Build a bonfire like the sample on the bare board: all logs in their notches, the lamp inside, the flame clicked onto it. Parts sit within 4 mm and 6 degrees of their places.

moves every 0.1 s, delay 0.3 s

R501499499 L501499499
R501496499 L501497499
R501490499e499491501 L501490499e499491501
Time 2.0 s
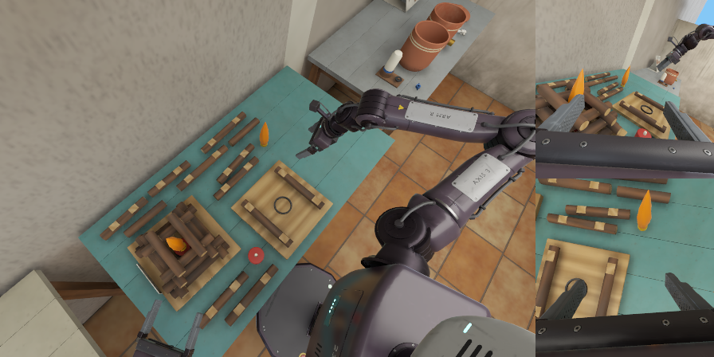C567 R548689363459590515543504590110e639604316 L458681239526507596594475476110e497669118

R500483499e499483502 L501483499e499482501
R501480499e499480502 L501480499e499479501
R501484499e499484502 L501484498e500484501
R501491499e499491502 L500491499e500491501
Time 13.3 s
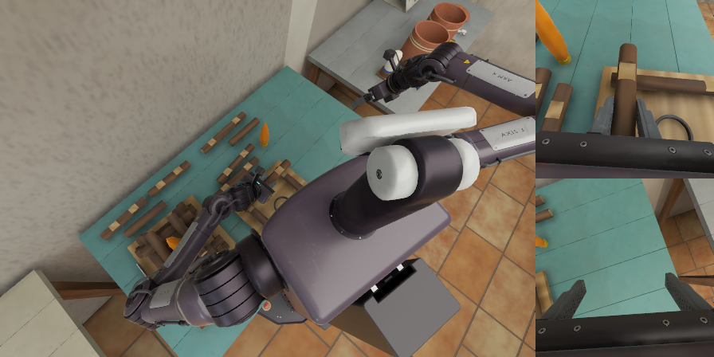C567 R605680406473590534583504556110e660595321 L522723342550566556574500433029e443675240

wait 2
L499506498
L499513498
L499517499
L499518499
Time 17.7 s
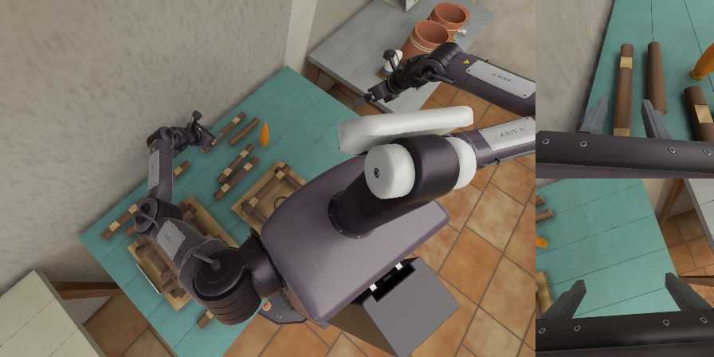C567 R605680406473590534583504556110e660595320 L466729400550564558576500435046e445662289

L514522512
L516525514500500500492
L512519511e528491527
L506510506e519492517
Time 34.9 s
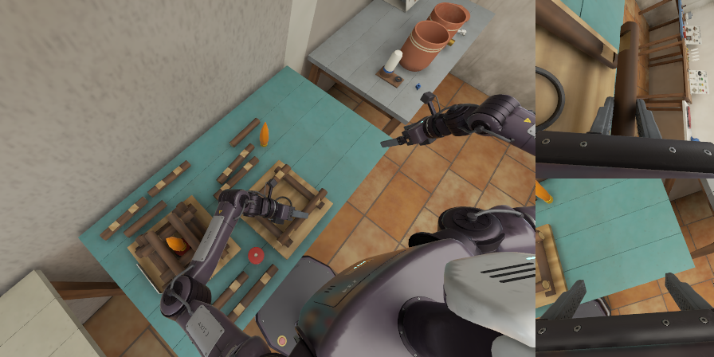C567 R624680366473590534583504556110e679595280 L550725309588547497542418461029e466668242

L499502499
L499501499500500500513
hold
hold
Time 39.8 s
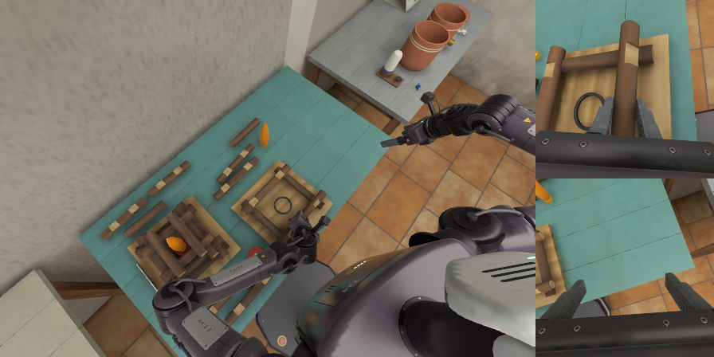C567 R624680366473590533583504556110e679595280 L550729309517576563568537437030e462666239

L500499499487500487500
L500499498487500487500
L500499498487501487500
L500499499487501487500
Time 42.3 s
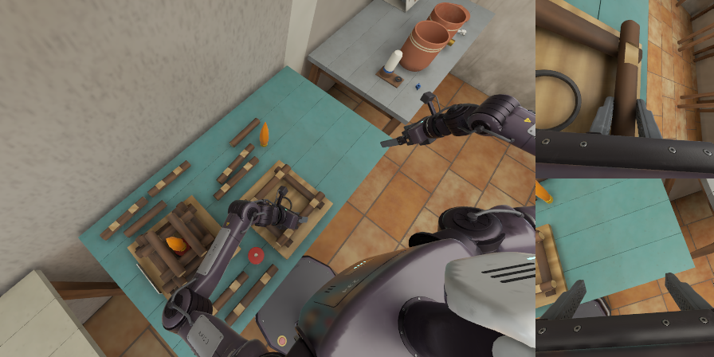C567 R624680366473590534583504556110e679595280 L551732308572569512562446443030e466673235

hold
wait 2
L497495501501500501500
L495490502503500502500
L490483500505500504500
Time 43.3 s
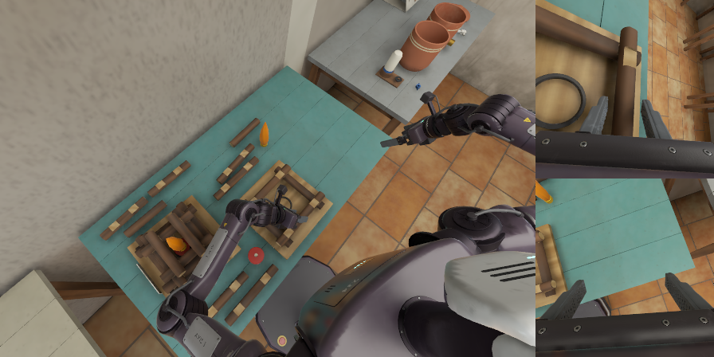C567 R624680366473590533583504556110e679595280 L547727309568571516564452440046e464671234

L462498466511499506500
L460503466511499504500
L460506466511499503500
L460506466511499503500
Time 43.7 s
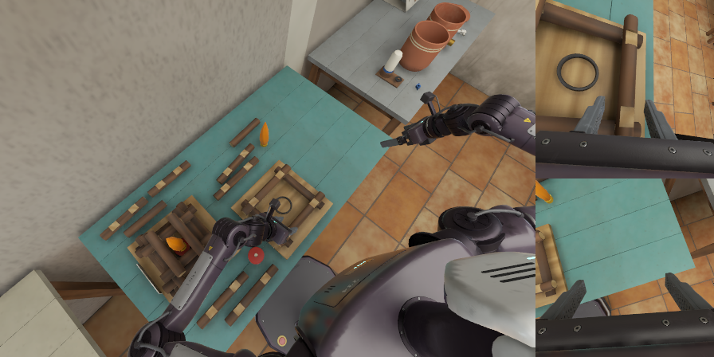C567 R624680366472590534583504556110e679595280 L534721298558576528570471435061e454665219

L460506466511499503500
L461506467511499503500
L464505469510499502500
L472504476508499502500
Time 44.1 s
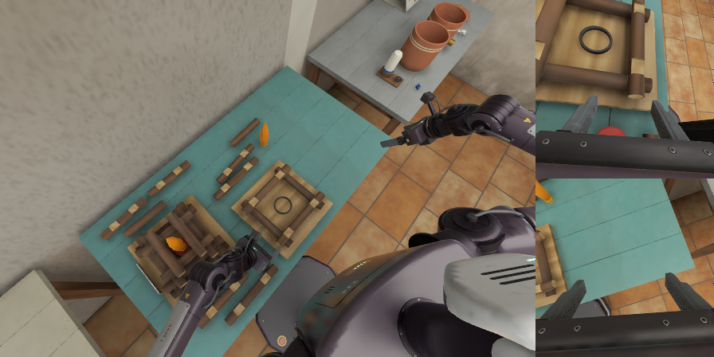C567 R624680366472590534583504556110e679595280 L516724282553574542572487432074e448652192

L481502484505500502500
L491501492503500501500
hold
L500500499
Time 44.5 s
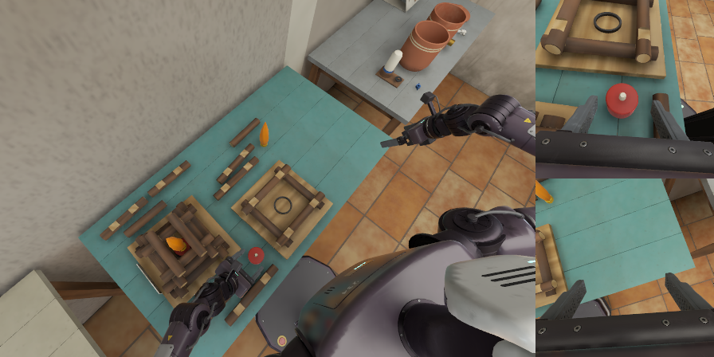C567 R624680366473590534583504556110e679595280 L503726269549570552574499432074e448634176

hold
L501501500
L505508504
L509517508
L513525513
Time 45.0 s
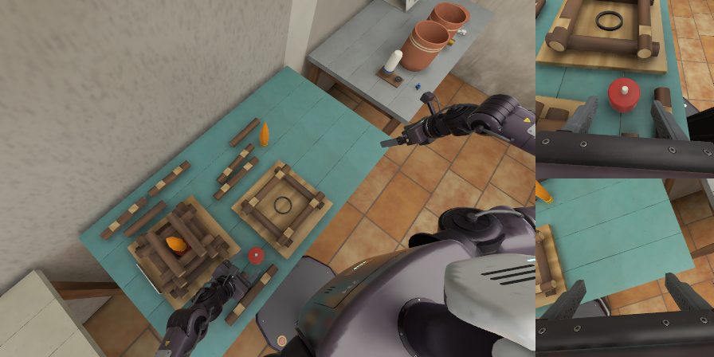C567 R624680366473590534583504556110e679595280 L501726268548570553574501432074e449631174

L516528515499500499500
L513521511
L507512506
L503505502
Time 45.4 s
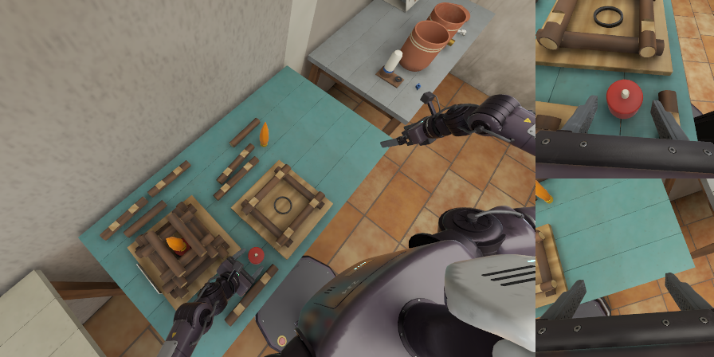C567 R624680366473590534583504556110e679595280 L505733272549569553573501432074e449641178

L501501499
hold
hold
L500500499500500500460
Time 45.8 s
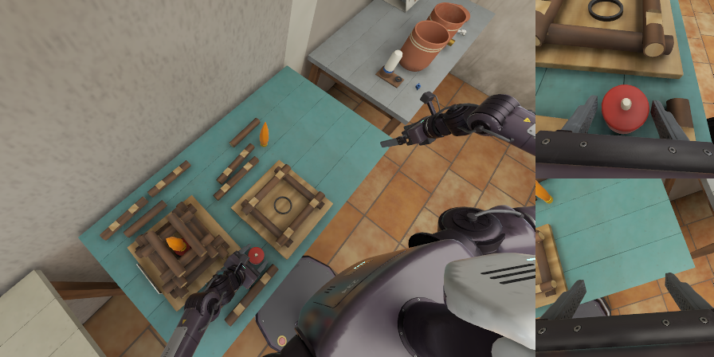C567 R624680366473590534583504556110e679595280 L509740276549570552574499432074e450649182

L500500499500500500460
L500499499500500500460
hold
L500499500501500500460
L500500500501500500490
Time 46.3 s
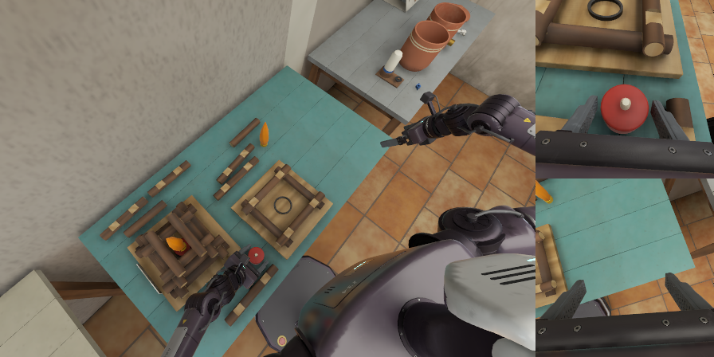C567 R624680366473590534583504556110e679595280 L509740276549570552574499432070e450649182

L500500499500500500490
L500500498500500500490
hold
hold
L500500499
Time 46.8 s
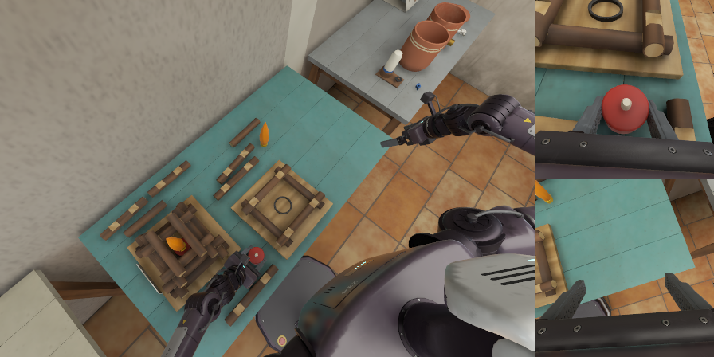C567 R624680366473590534583504556110e679595280 L509740276549569553574500432056e450649182

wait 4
L500496499
L500491500
L502483504
L505476508
L510469515
L515466523
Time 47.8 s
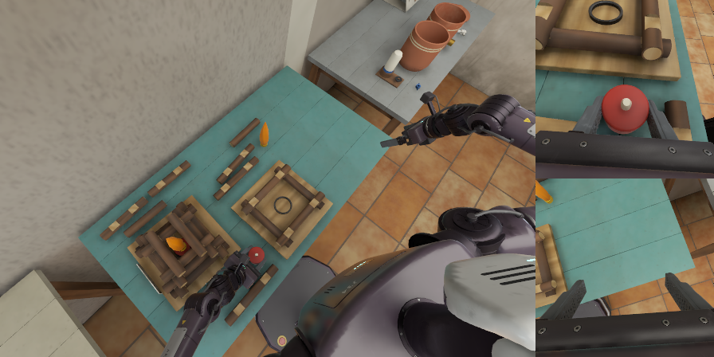C567 R624680366473590534583504556110e679595280 L509737277549569553574499432056e450648181

L518470530
L521477534
L523488538
L525498540
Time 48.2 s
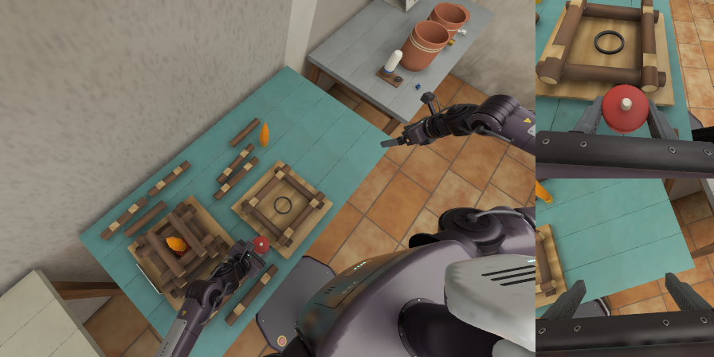C567 R624680366473590534583504556110e679595280 L514724285549569553574500432056e449648184

L526504541
L526508541
L525510539
L522509535
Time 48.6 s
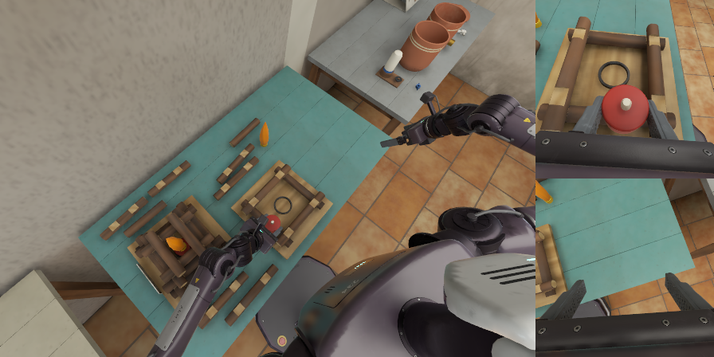C567 R624680366473590534583504556110e679595280 L523720304549569553573499432056e451660200

L515507526
L509505515501499500500
L504502506
hold
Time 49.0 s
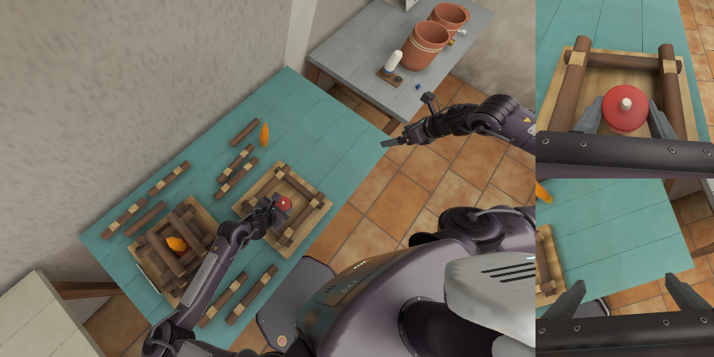C567 R624680366473590533583504556110e679595280 L533725321549569552573499432056e458670219

hold
hold
L500506499
L500513498
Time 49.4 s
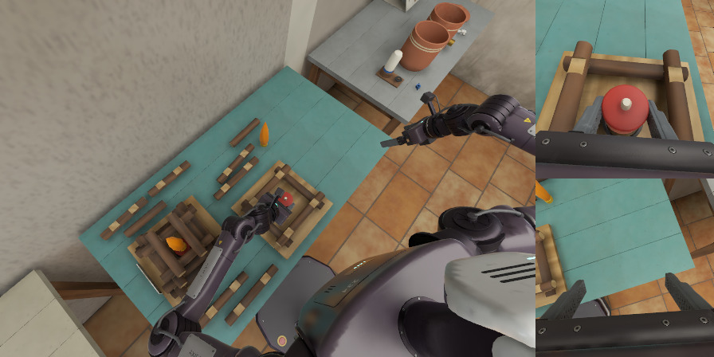C567 R624680366473590534583504556110e679595280 L535726324549569553574500433056e461672223

L500517498500500501500
L500517498
L500513498500500500500
L500507498
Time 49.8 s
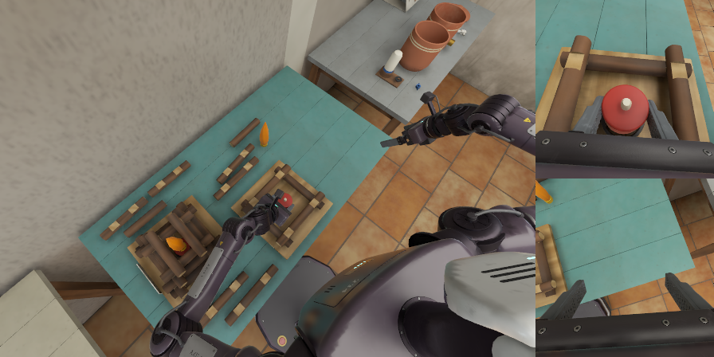C567 R624680366473590534583504556110e679595280 L535730324548569553574500433056e461673223

L500503499
L500501499500500500524
hold
hold
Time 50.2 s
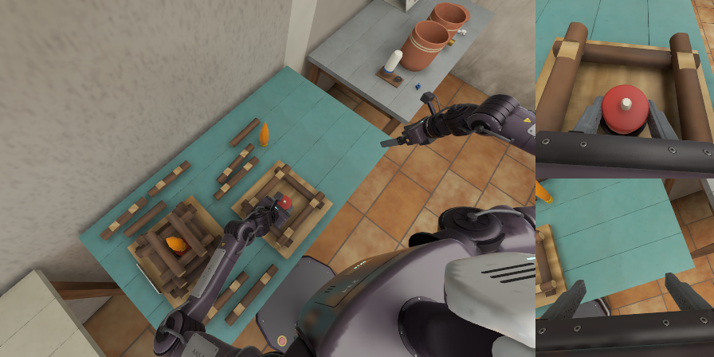C567 R624680366473590534583504556110e679595280 L535735324548570553574500433056e463674222

hold
hold
L499500499
hold
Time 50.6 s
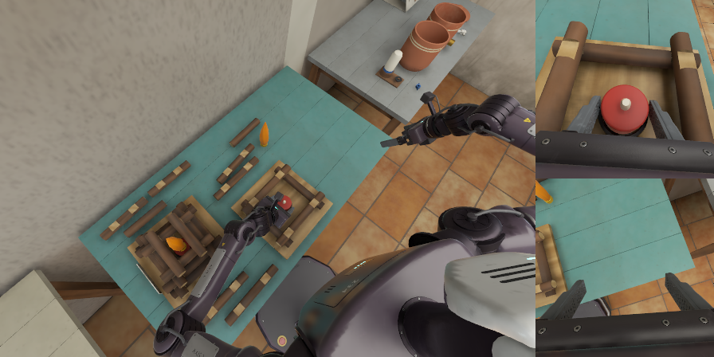C567 R624680366473590534583504556110e679595280 L535735324548570553574500433073e463674223

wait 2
L500496499
L500491499
L499483499
L499476499
L496472501
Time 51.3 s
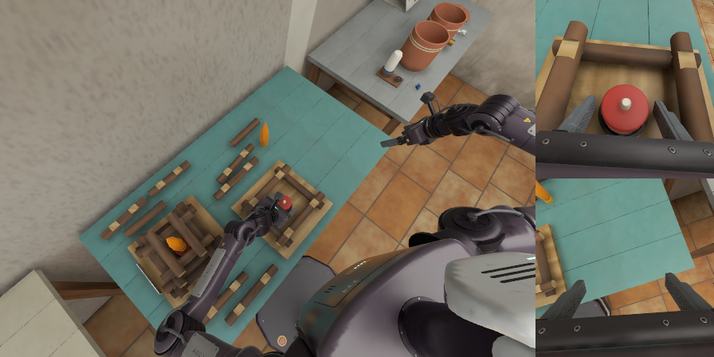C567 R624680366473590534583504556110e679595280 L535735324548570553574500433080e463674223

L491471505500500500460
L481477512499500500460
L472485518499500501460
L465493523499500501500
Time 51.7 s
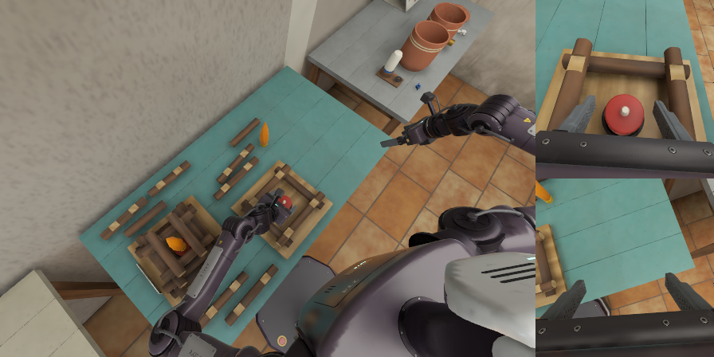C567 R624680366473590534583504556110e679595280 L534725324548570553574500433080e460672223

L460499526499501501464
L458502527499501501500
L459503526499500501500
L460507526499499502500
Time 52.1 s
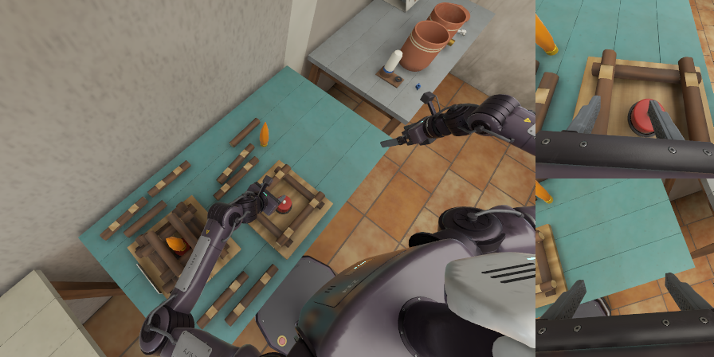C567 R624680366473590534583504556110e679595280 L523719332547571552574500433059e457666227

L462511525
L464515523499500501500
L468516520499500501500
L477514514
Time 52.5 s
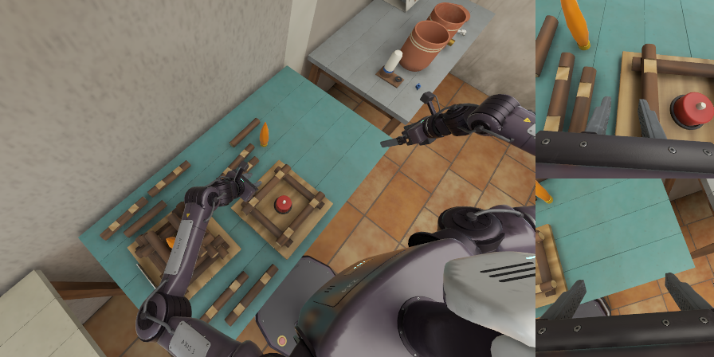C567 R624680366473590534583504556110e679595280 L504721343546573551574500433037e457662235

L486509508500500501500
L493503502
L497500499
hold
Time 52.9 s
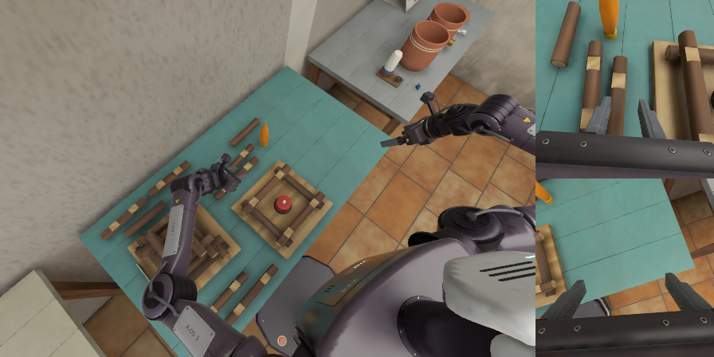C567 R624680366473590534583504556110e679595280 L490728352546574549574499432037e460659245

hold
L505506503
L510514508
L514522513
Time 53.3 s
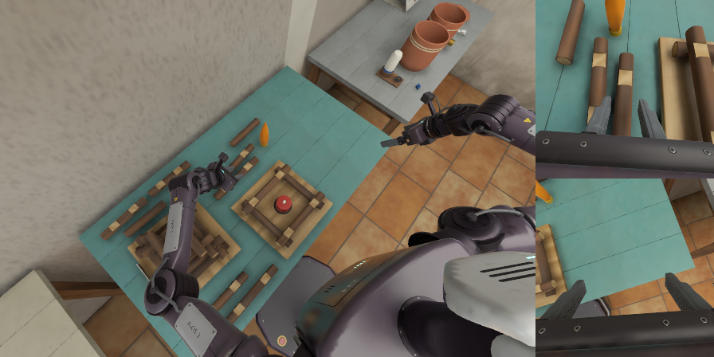C567 R624680366473590534583504556110e679595280 L488729353545574549574500432037e460658246

L515525515
L512520511
L507511505
L503504501
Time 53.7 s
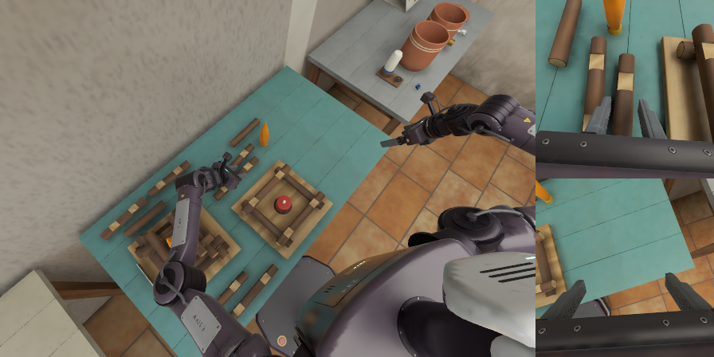C567 R624680366473590534583504556110e679595280 L492735357546574549574500432037e465659252

hold
hold
L499499498500499500463
hold
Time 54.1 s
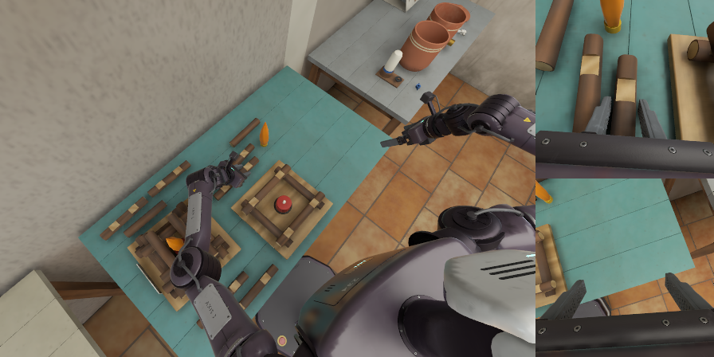C567 R624680366473590533583504556110e679595280 L495741361545574549574500432037e472660257

hold
hold
hold
hold
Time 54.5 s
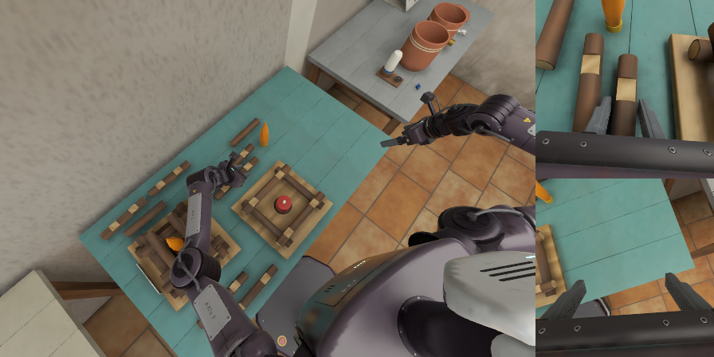C567 R624680366473590534583504556110e679595280 L495741361545574549574500433037e472660257

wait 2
L500495499
L500489499
L501480498
L502474498500499500500
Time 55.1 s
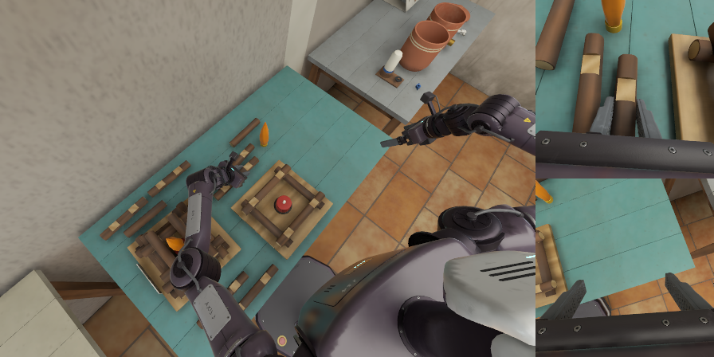C567 R624680366473590534583504556110e679595280 L495741361545574550574500433029e472660257

L504471497500496500500
L508471495500492500500
L513476494500487500500e492512481
L516480494500483500500
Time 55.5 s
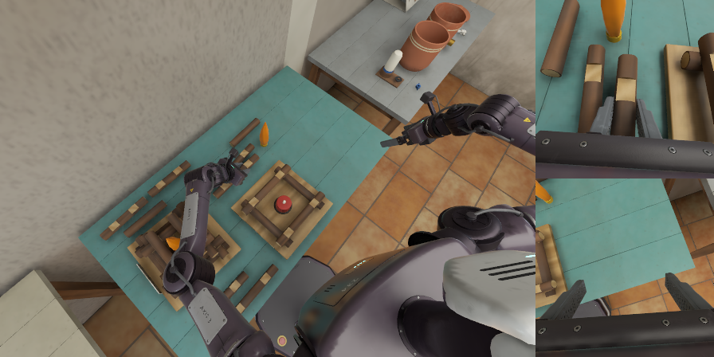C567 R624680366473590533583504556110e679595280 L495734361544574550575500434029e468659254

L517483493500481500500
L517485493501481500500
L517491493501482500500
L517494493500482500500
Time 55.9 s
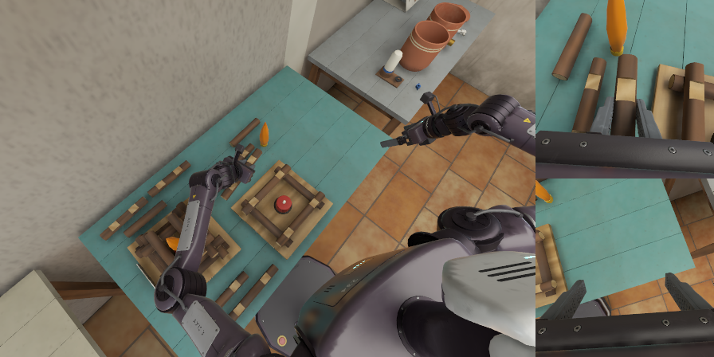C567 R624680366473590533583504556110e679595280 L501724359534575557586500449029e464663246

L517496492500481500500
L517497491500481500500
L517497491500482500500
L517497491500482500500
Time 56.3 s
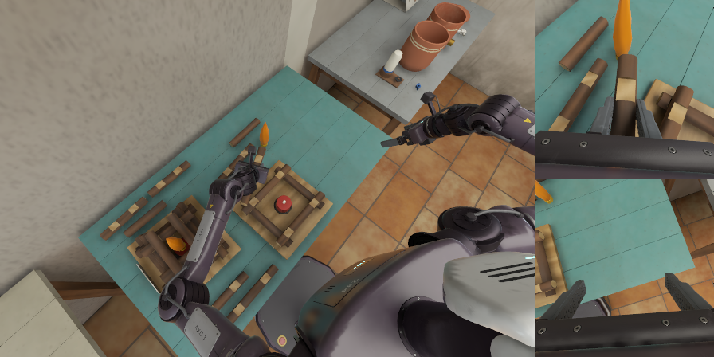C567 R624680366473590534583504556110e679595280 L509719357516574565597500476029e465668242

L517497491500481500500
L517499491500481500500
L517498491500481500500
L516499490500481501500
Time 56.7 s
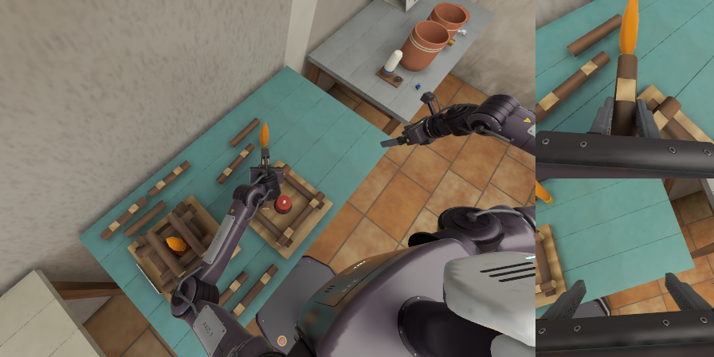C567 R624680366473590534583504556110e679595280 L516718354497574567600500504029e471673242

L516499490500482501500
L517499490500482500500
L517500490500481500500
L517500490500481500500
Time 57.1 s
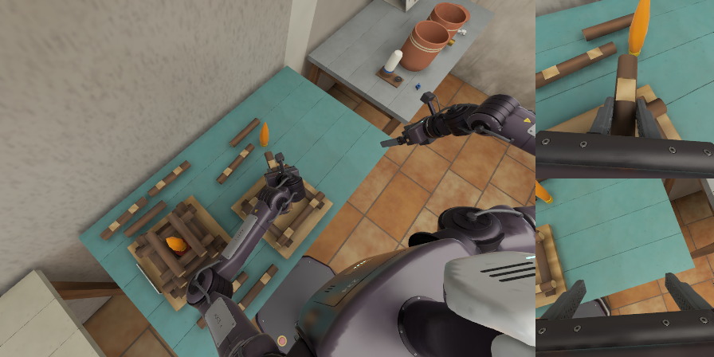C567 R624680366473590534583504556110e679595280 L524718351478575563594500534029e479676247

L516500490500482500500
L515500490500484500500
L512500492500488500500
L507499494500492500500
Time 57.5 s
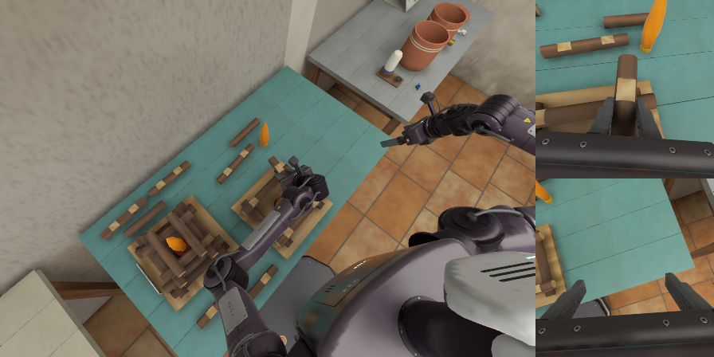C567 R624680366473590534583504556110e679595280 L532718347461575554581500559029e489676254

L503499496
hold
hold
hold
